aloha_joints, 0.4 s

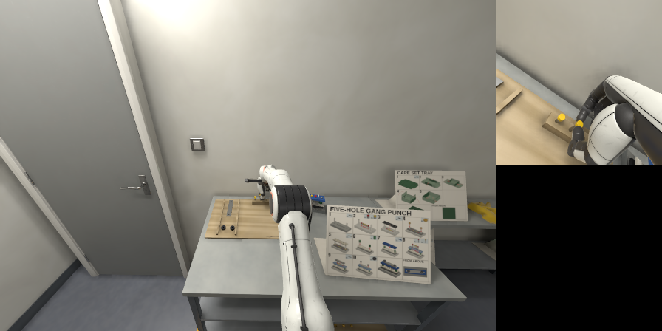R joints 15 48 66 -11 33 -5, 851 -192 65, 0 0 -100, 96 -29 0, 1, tips 24 49 154, 26 80 157, 9 63 92, -14 59 82, -31 59 74. Torso joints 510. Base. Camera 31 131 756, 85 -24 -46, -27 -96 0
[0.259, 0.833, 1.160, -0.192, 0.585, -0.089, 0.01, 0.024, 0.049, 0.154, 0.026, 0.080, 0.157, 0.009, 0.063, 0.092, -0.014, 0.059, 0.082, -0.031, 0.059, 0.074, 0.510, 0.000, 0.000, 0.000]

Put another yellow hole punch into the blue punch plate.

[0.258, 0.800, 1.136, -0.207, 0.652, -0.112, 0.00, 0.025, 0.054, 0.153, 0.027, 0.076, 0.155, 0.009, 0.063, 0.092, -0.015, 0.060, 0.081, -0.030, 0.059, 0.074, 0.510, 0.000, 0.000, 0.000]
